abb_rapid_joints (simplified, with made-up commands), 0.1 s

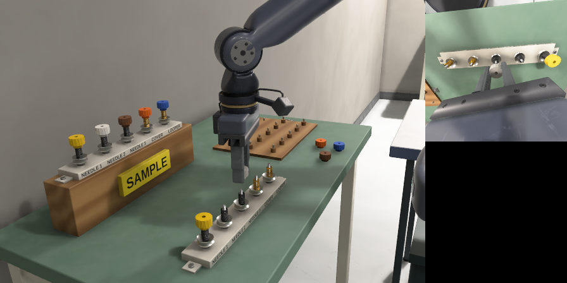R joints -40 43 78 0 58 -152, 445 321 93, 1 0 -100, -22 98 0, 25. Torso joints 529. Base. Camera 123 930 410, 50 -80 -35, -86 -51 -5
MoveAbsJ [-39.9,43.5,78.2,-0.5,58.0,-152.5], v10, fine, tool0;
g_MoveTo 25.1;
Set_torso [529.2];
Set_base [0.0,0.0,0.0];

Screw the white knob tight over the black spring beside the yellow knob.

MoveAbsJ [-43.7,47.8,70.9,-0.3,60.8,-161.6], v300, fine, tool0;
g_MoveTo 19.2;
Set_base [-0.1,0.0,0.0];
